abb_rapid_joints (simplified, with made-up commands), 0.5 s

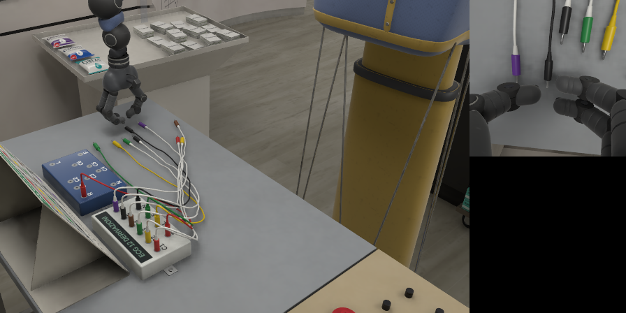R joints 64 79 -97 108 -60 -15 120, 510 -588 36, -1 0 -100, 100 -6 -1, 16, tips 0 -20 158, 15 18 160, -15 18 160. Torso joints 927. Base. Camera 1382 606 836, -64 -55 -54, -67 75 3
MoveAbsJ [63.7,78.8,-97.2,108.1,-60.1,-14.5,119.6], v10, fine, tool0;
g_MoveTo 15.5;
Set_thumb [0.0,-19.7,158.2];
Set_index [15.2,18.3,159.7];
Set_middle [-15.2,18.3,159.7];
Set_torso [927.0];
Set_base [0.0,0.0,0.0];

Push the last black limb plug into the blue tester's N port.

MoveAbsJ [60.7,76.0,-97.7,107.2,-57.0,-17.0,120.4], v100, fine, tool0;
g_MoveTo 15.8;
Set_thumb [0.0,-19.9,158.3];
Set_index [15.2,18.4,159.7];
Set_middle [-15.2,18.5,159.7];
Set_base [0.1,0.0,0.0];
